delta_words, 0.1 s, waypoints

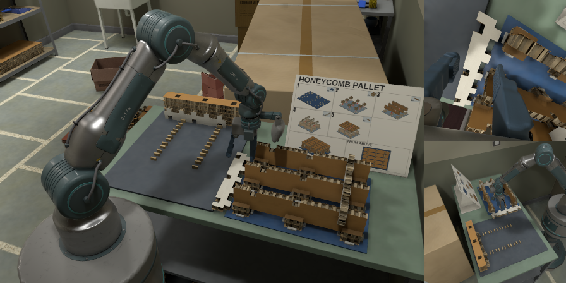R 94 784 989, 1 100 0, 98 -1 -21, 66. Base. Camera 872, -3 58 81, 100 5 0

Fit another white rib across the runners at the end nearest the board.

R left 10 down 16 away 6 cw 6 B500500501
